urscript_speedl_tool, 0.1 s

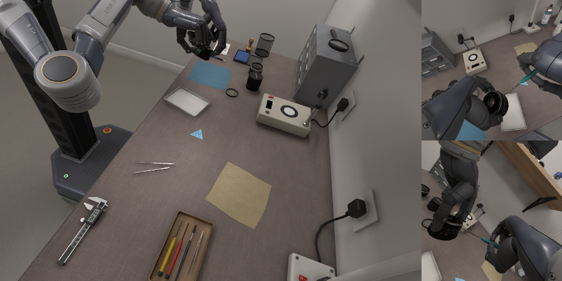R 25 341 630, 43 89 -17, 90 -43 2, 0, tips 18 36 107, 19 54 108, 7 45 63, -10 43 56, -22 42 51. L 38 376 736, -33 91 -27, -92 -25 30, 55, tips 16 -13 124, 24 -83 125, 6 -84 125, -10 -43 55, -22 -42 51. Camera 596, 12 75 65, 99 -16 0

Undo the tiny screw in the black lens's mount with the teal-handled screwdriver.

speedl(in_tool([0.000, 0.000, 0.000, 0.00, 0.00, 0.00]), a=5) # right
rq_move(255) # right
set_thumb([0.000, 0.000, 0.000]) # right
set_index([0.000, 0.000, 0.000]) # right
set_middle([0.000, 0.000, 0.000]) # right
set_ring([0.000, 0.000, 0.000]) # right
set_little([0.000, 0.000, 0.000]) # right
speedl(in_tool([0.000, 0.000, 0.000, 0.00, 0.00, 0.00]), a=5) # left
rq_move(150) # left
set_thumb([0.000, 0.000, 0.000]) # left
set_index([0.000, 0.000, 0.000]) # left
set_middle([0.000, 0.000, 0.000]) # left
set_ring([0.000, 0.000, 0.000]) # left
set_little([0.000, 0.000, 0.000]) # left
